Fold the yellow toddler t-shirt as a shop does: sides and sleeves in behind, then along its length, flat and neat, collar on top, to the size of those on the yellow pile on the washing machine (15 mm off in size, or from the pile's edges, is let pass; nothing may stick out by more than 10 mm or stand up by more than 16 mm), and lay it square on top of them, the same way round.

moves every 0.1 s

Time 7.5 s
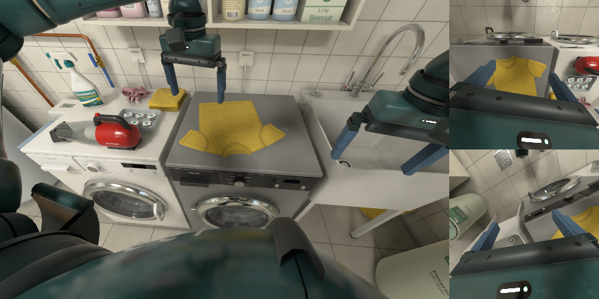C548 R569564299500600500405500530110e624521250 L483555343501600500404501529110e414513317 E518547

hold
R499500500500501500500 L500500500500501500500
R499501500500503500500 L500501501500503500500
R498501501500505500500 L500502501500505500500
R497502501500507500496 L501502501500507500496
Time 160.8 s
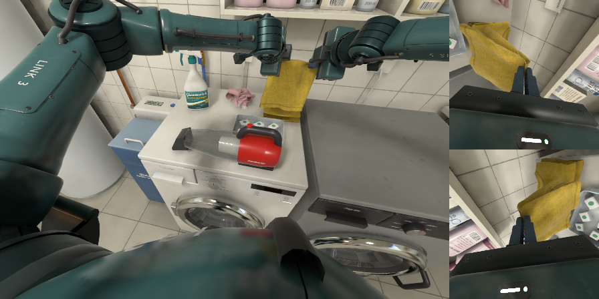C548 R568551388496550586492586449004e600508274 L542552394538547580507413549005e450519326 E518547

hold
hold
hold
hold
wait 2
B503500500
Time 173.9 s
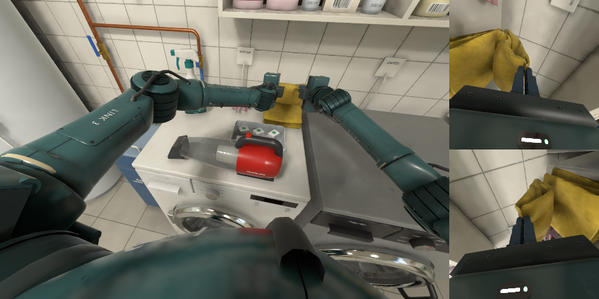C548 R575580404497529596498596471003e592569279 L549581410539526588502404527005e464546327 E518547

R499505495497500501500 L499505495497500501500
R499504496497500501500 L499504496
R499503497 L499503496498500500500
R500502498499500500500 L499503497498500500500
R500502498499500500500e503497500 L499501498
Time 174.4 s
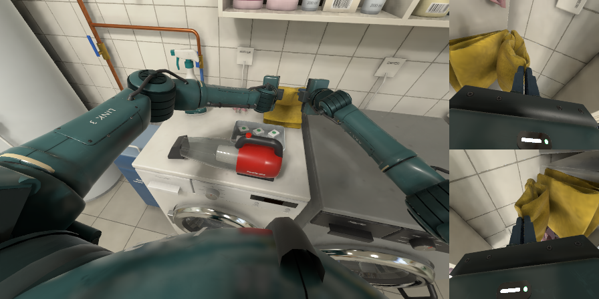C548 R575582402497533594496594467003e594570278 L548583408539530587503405531005e463546327 E518547

L500501499
hold
hold
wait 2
R500501499499500500500 L500501499499500500500
R500503497498500501500 L500502498498500501500
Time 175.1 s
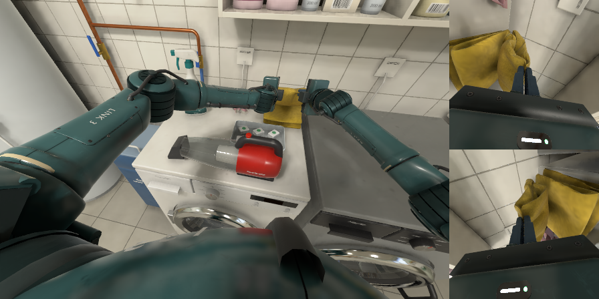C548 R575583402497534594496594465003e594569278 L548583408538531587503405532005e463546327 E518547

R499504495498500501500 L499504496498500501500
R499506494497500501500 L499505494497500501500
R499507493496500501500 L498507493496500501500
R498507492496500501500 L498507493495500501500
R498508492495500501500 L497508492495500501500
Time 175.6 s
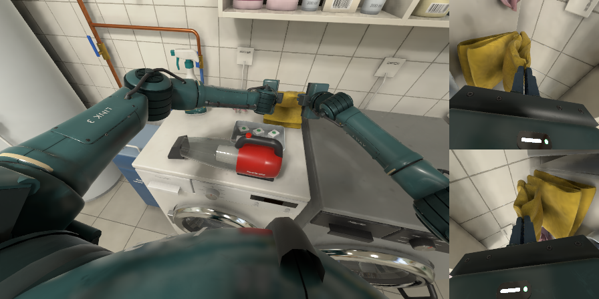C548 R574586398496540592494591460003e596570276 L548587404538537585504408539005e462545327 E518547

R498508492495500501500 L498508491495500501500
R498508492495500501500 L498508491495500501500e498496501
R498508492495500501500 L499508492495500501500e498494500
R498508492495500501500 L498508492495500501500
R498508492494500501500 L498508492494500501500
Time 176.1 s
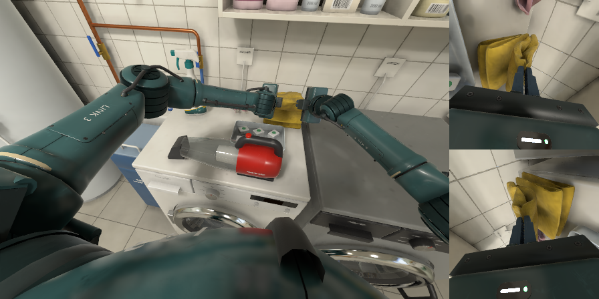C548 R573590394495548588493587452003e598570275 L547591400537545581506412546005e460544328 E518547

R498508492494500501500 L498508492494500501500
R498507492494500501500 L498507493495500502500
R499508492494500501500 L498508492495500502500
R499508493495500502500 L498508492494500501500
R499508493495500502500 L498508493494500501500
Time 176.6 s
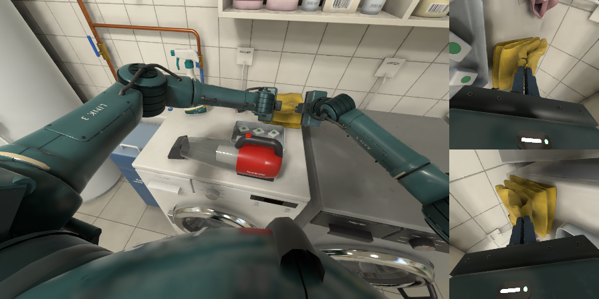C548 R572595390494557582491582443003e599570274 L546595396536554576508417555005e459543328 E518547

R498507493494500501500 L498507493494500501500
R498507493493500501500 L499507493494500501500
R498506493494500501500 L499507493494500502500
R499506494495500501500 L499506494494500502500
R500505495496500501500 L499505495495500501500
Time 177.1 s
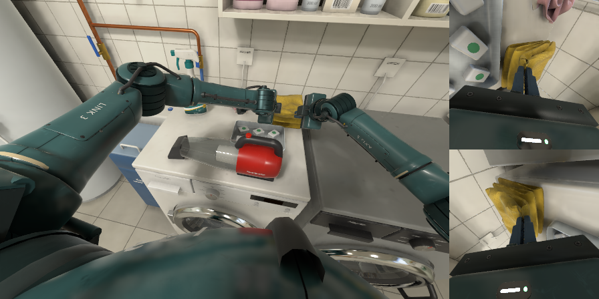C548 R571598386493565576489575435003e599570274 L545599392535563570510424564005e459543328 E518547

R500504497497500501500 L499504496497500500500
R500503498497500501500 L499503497498500500500
hold
R499500499
L500500500
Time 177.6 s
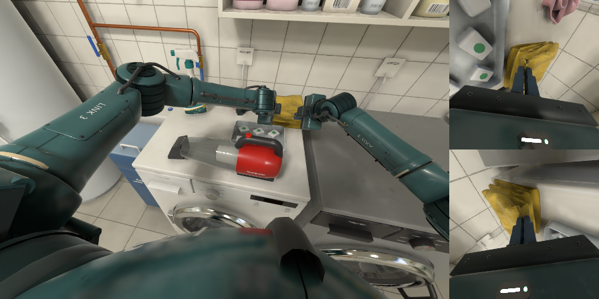C548 R571599386492567574489573433003e599569274 L545599391535564568510425565005e459543328 E518547

hold
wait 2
R501501502 L500501501
R502502503501500499500 L501502503
R501502504 L501503504
R501503504 L501503504
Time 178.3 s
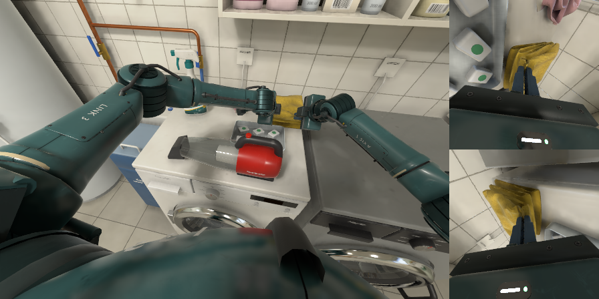C548 R572600387493566575489574433003e598570275 L545600393535564568510425565005e459544328 E518547

R501503505 L501502505
R501503505 L501503505
R501502504 L501503504
R500501503 L501502503
R501501502 L500501502
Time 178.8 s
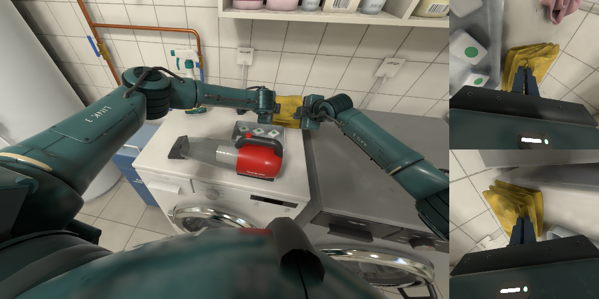C548 R572601389493566575489574433003e597569276 L546601395535564568510425565005e461545328 E518547

L500501501
hold
hold
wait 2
R500501500500500500515 L500500500500500501514
hold
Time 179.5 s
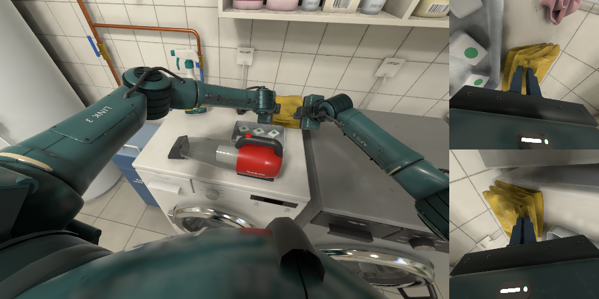C548 R572601389493566575489574433003e597569276 L545602395534564568510425565010e461545328 E518547

hold
hold
hold
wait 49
R500498498 L499499497
R500495495 L498497494500500499500
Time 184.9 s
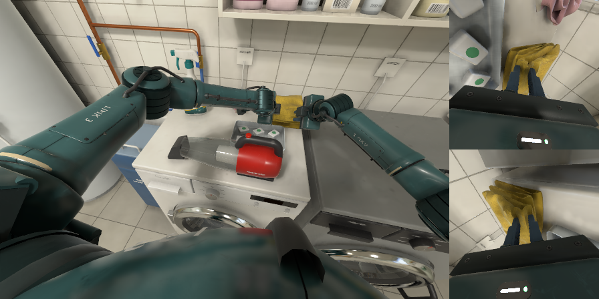C548 R572601389493566575489574433018e597569276 L545601394534564568511425565019e461545328 E518547

R500493491 L496493492
R500491488e512497493 L495491490
R501489489 L495489491
R504487492 L495488494e490489501
R506487496 L494488498e491488501
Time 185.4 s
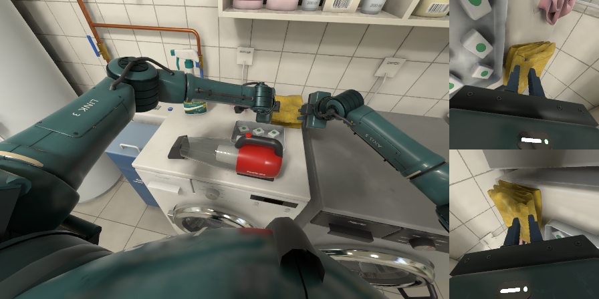C548 R573595383493566575489574433018e602568273 L543596390535564569510425565019e456541329 E518547

R507487498 L494488501
R508487500 L494488502500500500500
R509487500 L493487504
R511487501500501500500 L492486505
R512487502 L492486506
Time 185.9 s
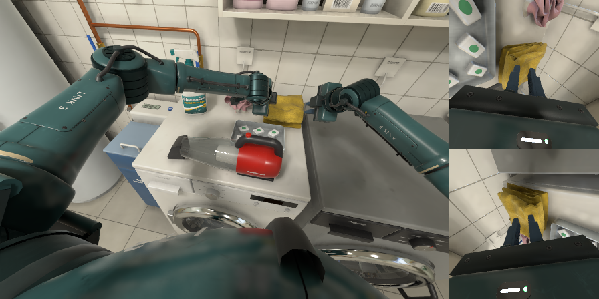C548 R577588383493566575489574434018e605565272 L539589391535564569510425565019e452536329 E518547

R513487503501500500500 L492486508
R515486505 L492486510
R516487507501500500500 L491486513
R517487508 L491486515
R516488509501500500500 L492487515
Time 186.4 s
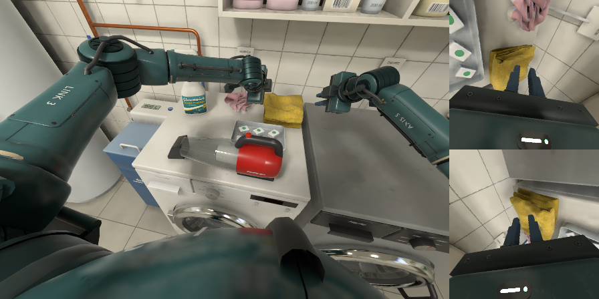C548 R586580386493565576489575435018e606561273 L534581398535564569510425565019e448533329 E518547

R515489510 L493489514
R512493509501500500500 L494491513
R508495507 L496494510
R504498503 L499497505
L500499502501500500500
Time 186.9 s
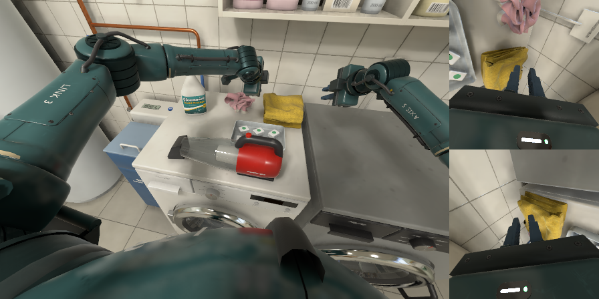C548 R591578390493564576489576435018e604558275 L532578403535564569510425565019e448532329 E518547

hold
hold
R499500500499499499500 L498498498499500500500
R498500500499498498503 L496496496498499500500
R497500501498496497500 L494492494498499500500
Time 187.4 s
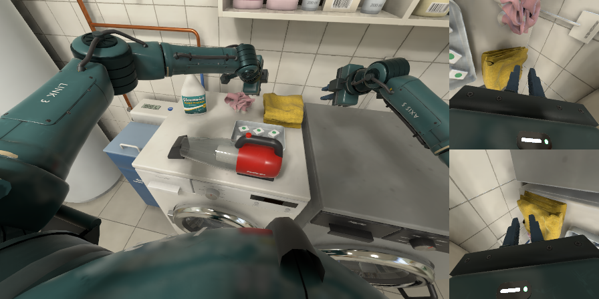C548 R590578390493565576491575435020e604558275 L531577402535564568510425566019e447531329 E518547

R496501501497494496504 L492491492498499501500e493489499
R495500501496493495500 L491489490497498501500
R493501500495492495504 L489488489496498502500
R493501500495491494500 L487485487495498502500
R492501501495490492505 L485484485495498502500
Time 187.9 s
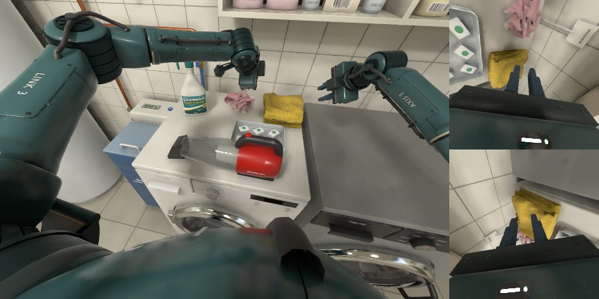C548 R587578390489572569509570429032e601554279 L525570396531570565509430571019e442525328 E518547

R491501501494489491500 L484484483494497501500
R491501501494489491504 L484483482494497501500
R491502501495489490500 L484483481494496502500
R491501501495489490505 L484485481494496502500
R491501501495489490500 L484486480493497502500e487487494
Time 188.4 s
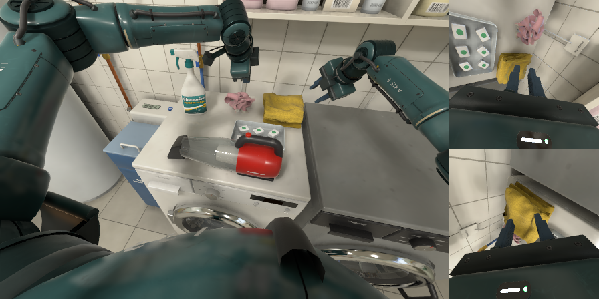C548 R583579391489580560533560427042e593549284 L518562387526576559506437578019e434519325 E518547

R491501501496489490504 L483487480493497501500e487487494
R490502501497490489500 L484488480494496501500
R490501501497490489505 L484490480494496501500
R491501501498490489500 L484492479494496501500
R491501502498490490505 L484494479494496501500
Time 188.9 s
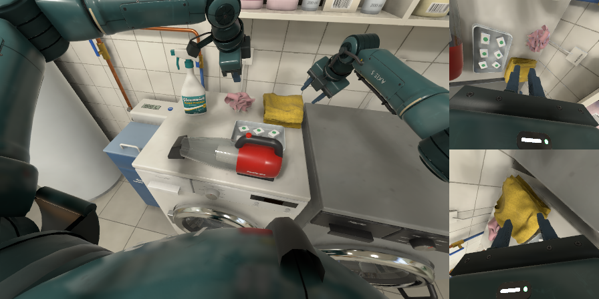C548 R577580391495585553559545433056e587545288 L508556374520583551501448585019e427515322 E518547

R490501502499490489500 L485496478493496502500
R490501501499491489504 L485497478493496501500
R490502501500491489500 L485497478494496501500
R491502501500491490505 L485498477494496501500e488493493
R491501501501491490500 L485498477494495501500e489493493
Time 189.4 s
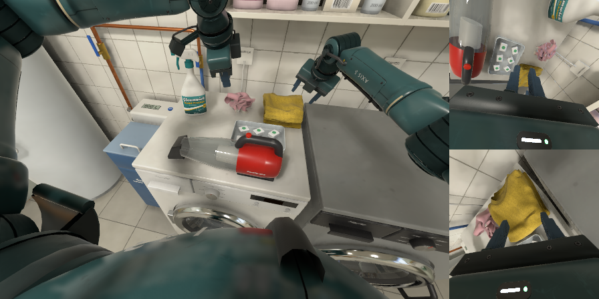C548 R572581392503586552577531445065e582544290 L500554362515589543495457590019e420512319 E518547

R491501501502492490504 L485498477494495501500
R490501501502492490500 L485498476494495501500
R490502501502492490505 L485498475494495501500
R490501502503492490500 L485499476494495501500
R490502501504492490505 L486499475493495501500
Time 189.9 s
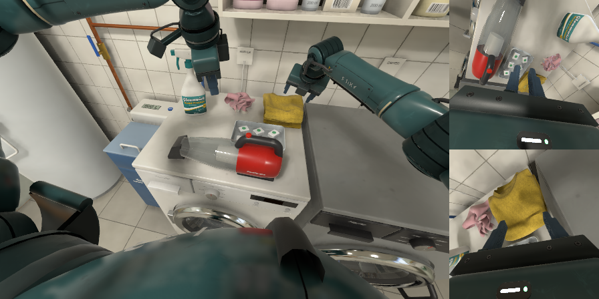C548 R567581393510582556588519457074e582544290 L493553351511593535488466593019e414511316 E518547

R490502501504492491500 L486499475493495502500
R491502501504492491504 L486499474494495502500
R491501501504493492500 L486499475494495501500e489496492
R491501501505494493503 L487499476494495500500
R493501501505495494500 L489499479495495500500
